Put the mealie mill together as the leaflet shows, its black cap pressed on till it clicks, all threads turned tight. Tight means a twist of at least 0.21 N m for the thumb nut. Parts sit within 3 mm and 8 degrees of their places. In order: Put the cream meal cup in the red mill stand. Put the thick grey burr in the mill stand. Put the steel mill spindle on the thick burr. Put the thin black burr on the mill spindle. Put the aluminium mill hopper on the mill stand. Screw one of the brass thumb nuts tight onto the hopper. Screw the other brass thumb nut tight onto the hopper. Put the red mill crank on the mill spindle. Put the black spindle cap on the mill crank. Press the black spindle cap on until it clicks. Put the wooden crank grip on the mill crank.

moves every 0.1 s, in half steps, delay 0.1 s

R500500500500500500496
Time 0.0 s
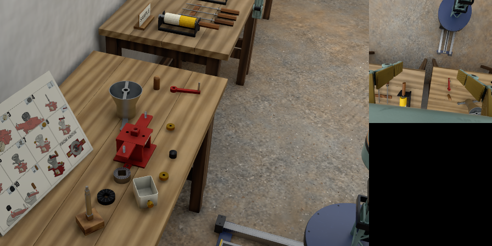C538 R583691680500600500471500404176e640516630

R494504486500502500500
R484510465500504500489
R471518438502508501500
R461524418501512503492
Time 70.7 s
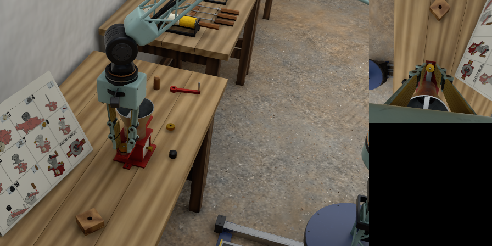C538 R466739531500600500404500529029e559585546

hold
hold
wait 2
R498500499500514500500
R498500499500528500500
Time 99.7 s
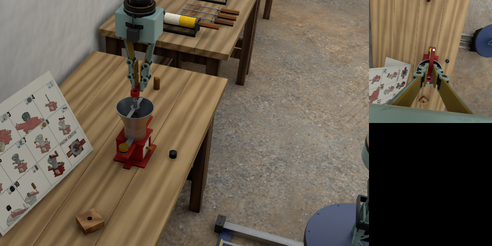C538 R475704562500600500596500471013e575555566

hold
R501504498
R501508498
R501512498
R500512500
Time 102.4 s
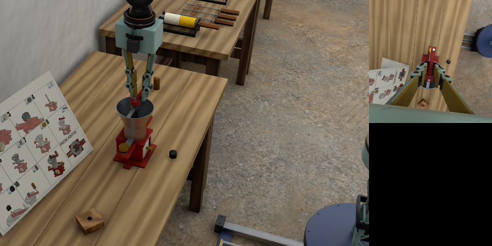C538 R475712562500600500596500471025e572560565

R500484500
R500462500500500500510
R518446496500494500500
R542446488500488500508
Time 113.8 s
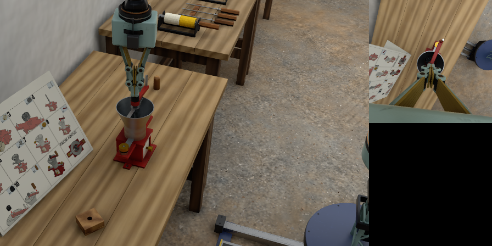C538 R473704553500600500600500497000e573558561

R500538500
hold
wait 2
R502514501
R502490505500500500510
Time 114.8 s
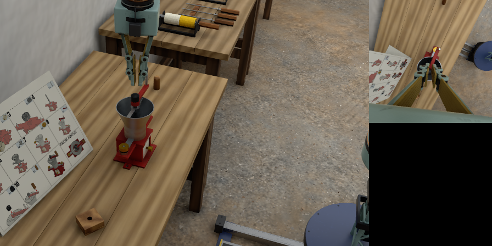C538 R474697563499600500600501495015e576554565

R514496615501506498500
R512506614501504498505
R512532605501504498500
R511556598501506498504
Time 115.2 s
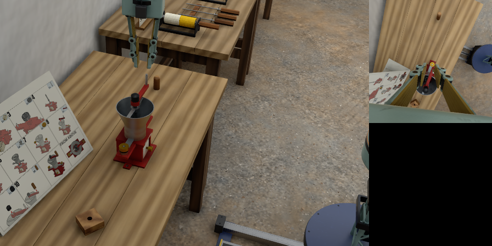C538 R477697586500600499600500492029e578551578

R511570593502506501500
R511570593502504501503
R511566593502504501500
R510570592502504501504
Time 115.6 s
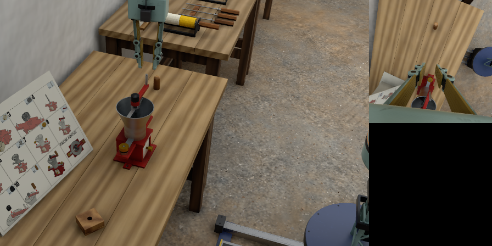C538 R480711606500600499599499488036e575557590

R511568593504504502500
R512568591504506502504
R510568592
R511568593502504501503
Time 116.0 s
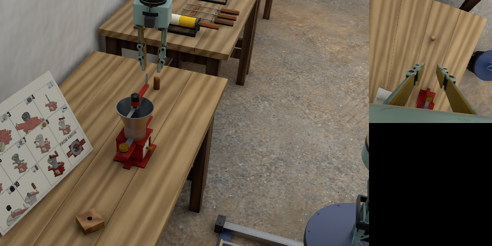C538 R483726625500600499599499484044e571565603

R511566593502506501500
R511566590502506501503
R510558579504504502500
R506546564
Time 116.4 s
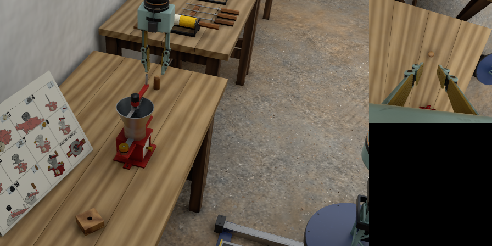C538 R485740645501600498598499481050e569576616

R504530540504502502500
R504520524
R504512511
R501508503
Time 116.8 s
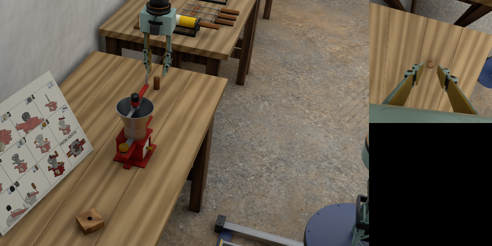C538 R486746653500600499598500480050e568582622

R500506500
hold
hold
hold
R498514499
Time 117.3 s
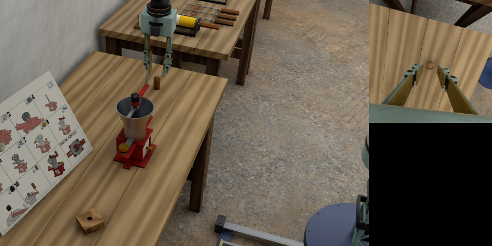C538 R486747653500600500598500480050e568582622

R500528500
R500540500
R500538500
R500532500
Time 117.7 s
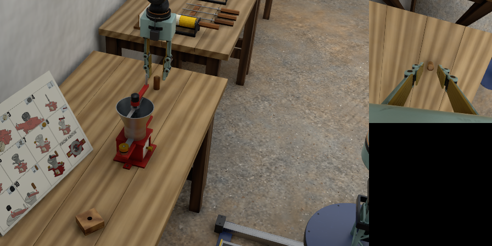C538 R486752653500600500598500480050e566586623

R500526500
R500514500
hold
hold
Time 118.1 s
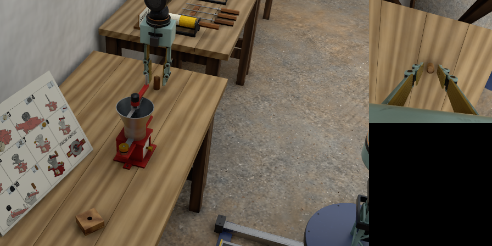C538 R486757653500600500598500480050e564589623

R500498500500500500466
hold
hold
hold
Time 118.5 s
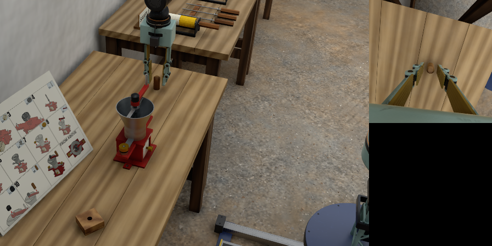C538 R486757653500600500598500480042e565589623

hold
hold
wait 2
R500478496
R499454488
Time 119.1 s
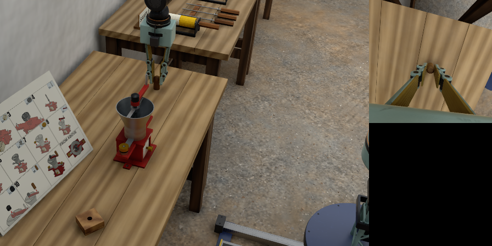C538 R486757653500600500598500480025e565589623

R498434463500502500500
R497432440
R493428425501502498500
R494426419499502497500
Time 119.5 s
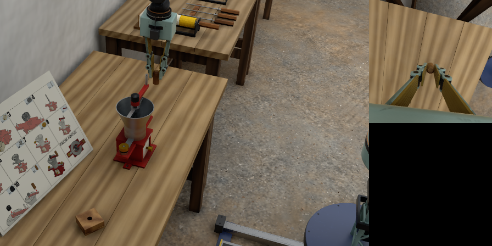C538 R486746646499600500598501479025e567579618

R494428419499504497500
R496428419
R494428419496502498500
R496428419496502498500
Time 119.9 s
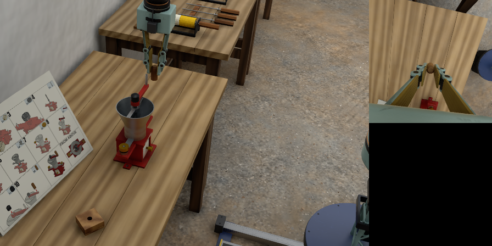C538 R484730629499600501597501477025e571567606

R496428419497502496500
R494428419499504497500
R494428419
R494428419498502499500
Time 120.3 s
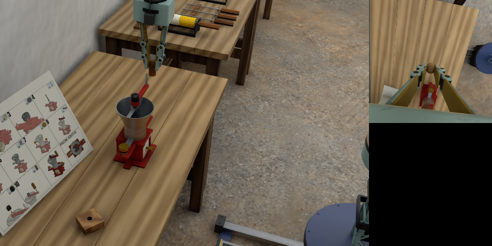C538 R483715612499600501597501475025e575557594

R495428421498502499500
R493428420
R496430419496504498500
R495436421
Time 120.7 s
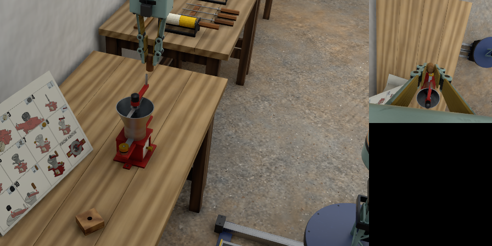C538 R482699595499600501596501473025e580549584

R495456430498502499500
R494478441498502499500
R497500461
R498510481
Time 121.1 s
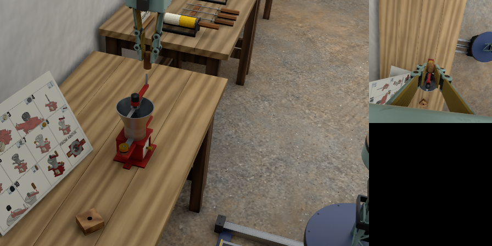C538 R480689580500600501596500471025e583545575

R498514495
R500508500
R500504500
hold
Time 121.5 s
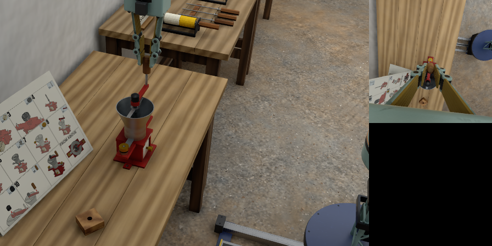C538 R480691577500600500596500471025e582547575

hold
R500502500
R500506500
R500510500
R500512500
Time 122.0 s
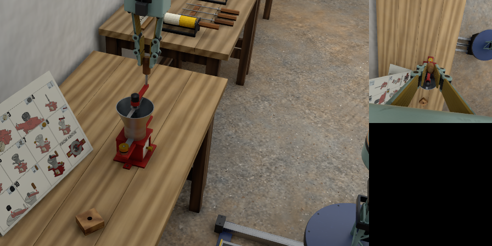C538 R480692577500600500596500471025e581547575

R500512500
R500512500
R500510500
R500510500
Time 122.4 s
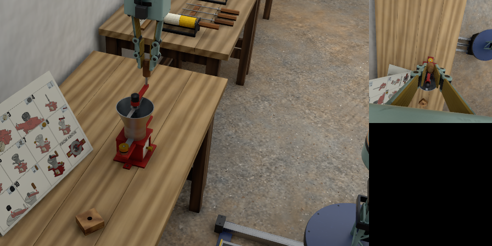C538 R480694577500600500596500471025e581548575

R500510500
R500512500
R500510500
R500510500
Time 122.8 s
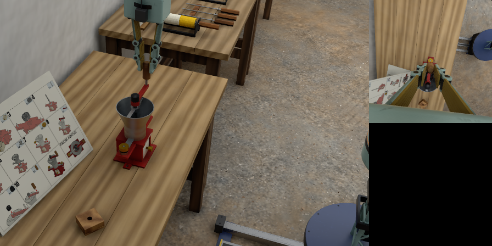C538 R480697577500600500596500471025e580549575

R500510500
R500510500
R500510500
R501510498
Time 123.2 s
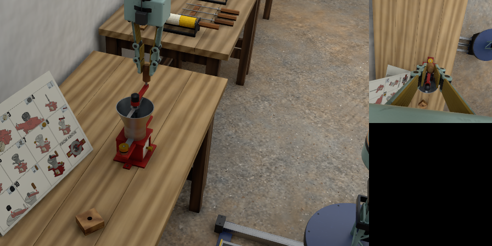C538 R480699577500600500596500471025e579550575

R499510497
R499510497
R499510497
R500512496
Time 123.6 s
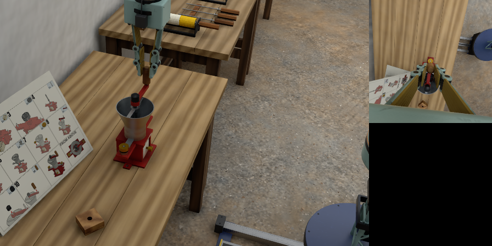C538 R480701577500600500596500471025e578551574

R500510496
hold
hold
R500500500
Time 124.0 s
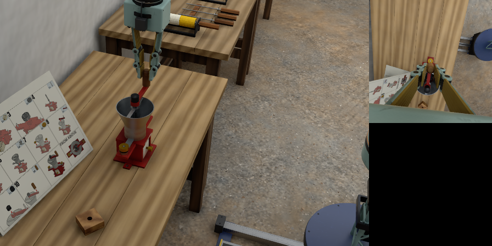C538 R480703576500600500596500471025e578552574

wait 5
R500500500500500500513
hold
hold
hold
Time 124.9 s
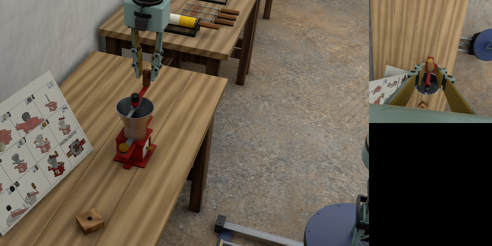C538 R480703576500600500596500471038e578552574

R500488500500500500503
R500466500
R506440501500500500509
R516422504
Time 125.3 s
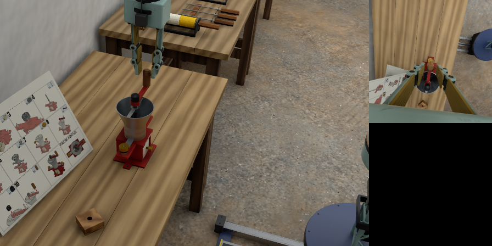C538 R480698576500600500596500471044e579550574

R540424509500500500515
R572444518
R594464523501500498520
R597472524
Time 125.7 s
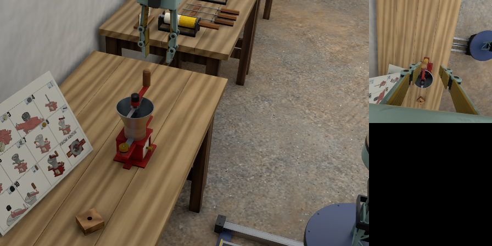C538 R491685579499600500596501471067e589538575

R588476522500500496513
R570480517
R547486513500500496503
R530492506
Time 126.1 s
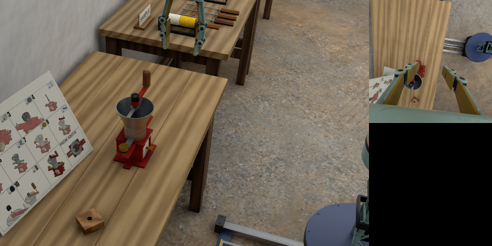C538 R508680583498600500596502471088e603526577

R518496505
R510498503
R505500503
hold
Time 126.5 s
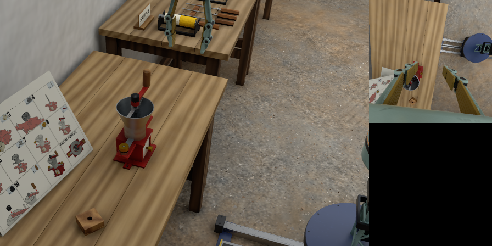C538 R512679583499600500596501471089e606523577

hold
hold
hold
hold
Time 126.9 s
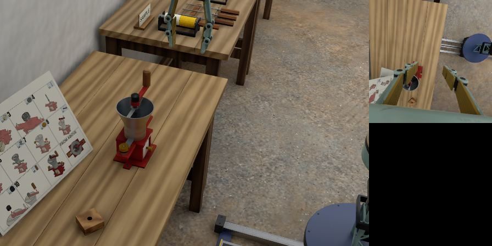C538 R512679584500600500596500471089e606524577

hold
hold
hold
hold
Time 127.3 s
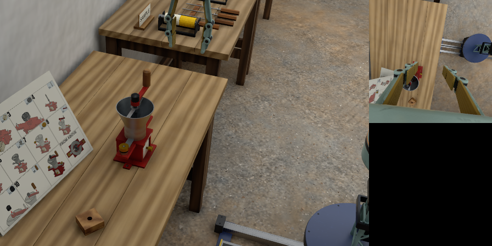C538 R512679584500600500596500471089e606524577

hold
hold
hold
hold
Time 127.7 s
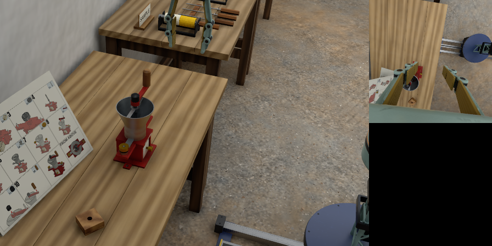C538 R512679584500600500596500471089e606524577

done
